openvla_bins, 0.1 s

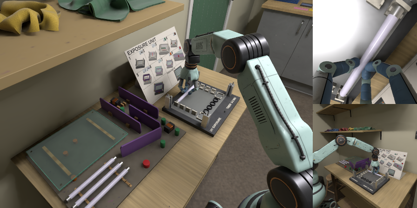R 161 -69 1056, -3 75 66, -79 -42 44, 7, tips 0 -19 145, 5 6 143, -5 6 146. Base. Camera 690, 2 -75 -66

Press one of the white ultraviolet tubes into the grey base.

128 126 126 128 128 128 0 128 125 129 131 130 131 125 130 131 128 128 128
